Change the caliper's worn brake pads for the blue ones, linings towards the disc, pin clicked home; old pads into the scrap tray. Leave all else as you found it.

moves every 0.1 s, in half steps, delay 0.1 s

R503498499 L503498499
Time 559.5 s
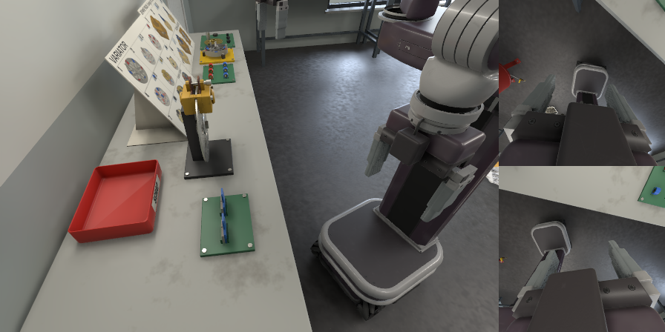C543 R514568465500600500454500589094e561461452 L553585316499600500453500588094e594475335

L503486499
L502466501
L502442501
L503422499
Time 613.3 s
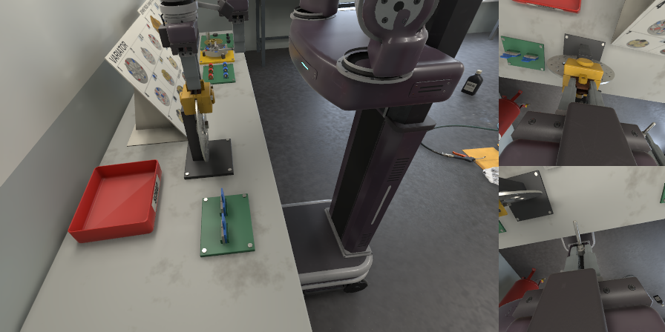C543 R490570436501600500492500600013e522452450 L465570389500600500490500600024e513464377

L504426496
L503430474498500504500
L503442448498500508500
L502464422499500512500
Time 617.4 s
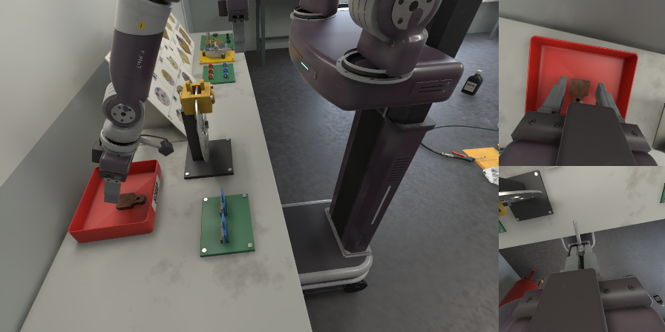C543 R490570436500600500492500600013e522452450 L416614350458590496489500599056e482505358

L510452501
L520432501500500498500
L534424498500500494500
L564442493501500488500
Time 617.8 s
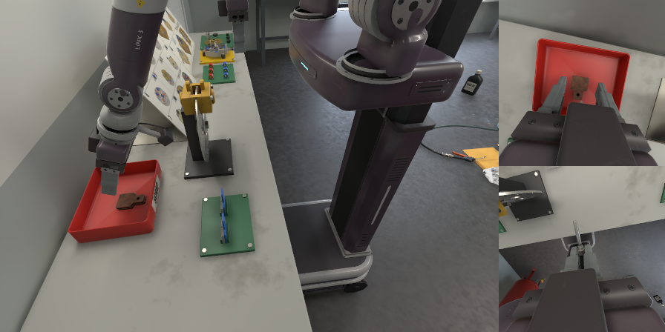C543 R490570436501600500492500600013e522452450 L419603350458591496489500599056e487493358

L593468489501500480500
L609488486501500476500
L615496484503500474500
L617498482503500474500
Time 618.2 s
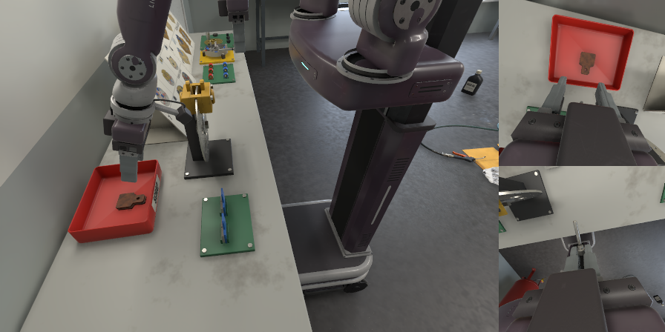C543 R490570436501600500492500600013e522452450 L439597348471596497490500599056e495483356

L617498484501500474500
L619498484501500472500
L615500484501500474500
L607512488501500476500
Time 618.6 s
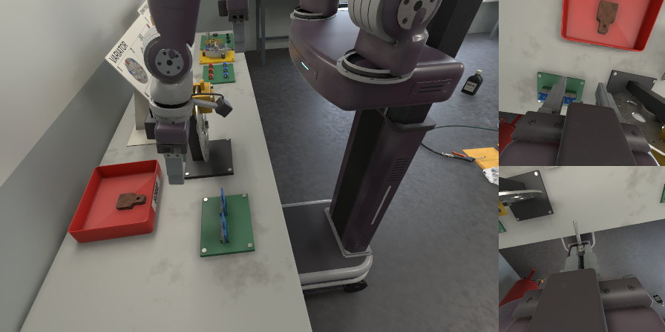C543 R490570435501600500492500600013e522452450 L461596345486599498489500599056e500478354

L593526491501500482500
L564532495501500488500
L536532500
L516520503
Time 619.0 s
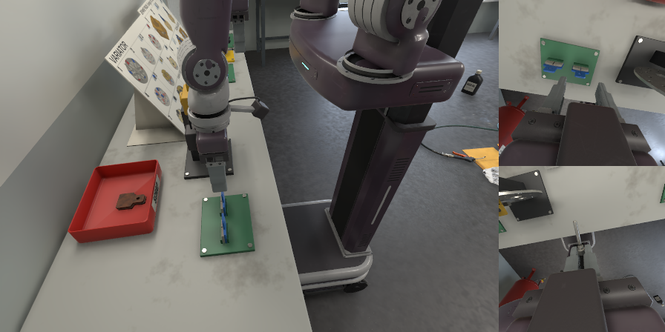C543 R490570435500600500492500600013e522452450 L479601343499600500490500599056e503478350

L506504502
hold
hold
L500512500500500500484
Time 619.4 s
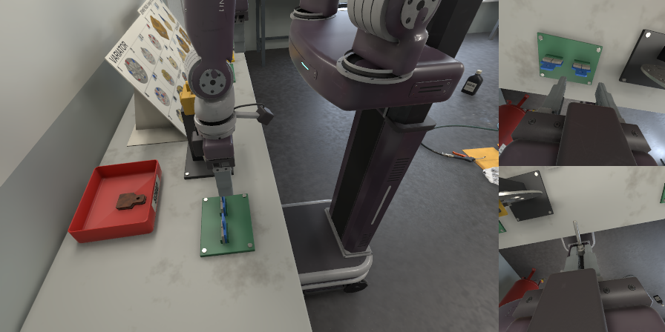C543 R490570436500600500492500600013e522452450 L481604343500600499490500599056e501480350

L496526498
L494534496
L494536496500502500500
L496530498
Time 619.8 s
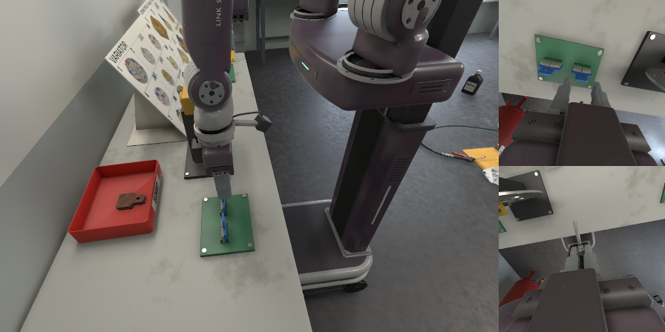C543 R490570435500600500492500600013e522452450 L480609342500600500490500599040e498485349

L498520498
L500510500
hold
hold
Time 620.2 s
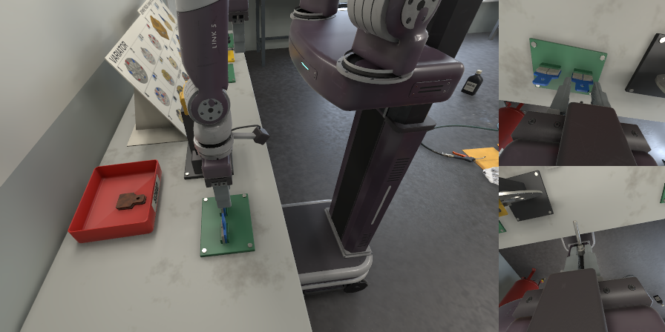C543 R490570435500600500492500600013e522452450 L479614342500600500491500600040e496489347

hold
L502498500500500500460
hold
hold
hold
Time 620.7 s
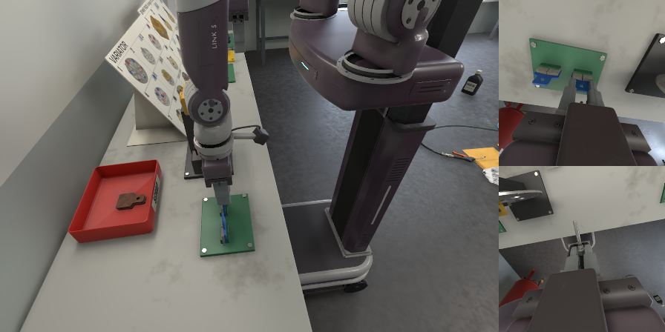C543 R490570435500600500492500600013e522452450 L479614342500600500491500600023e495489347

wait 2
L502476502
L500450502
L500426504
L498410508
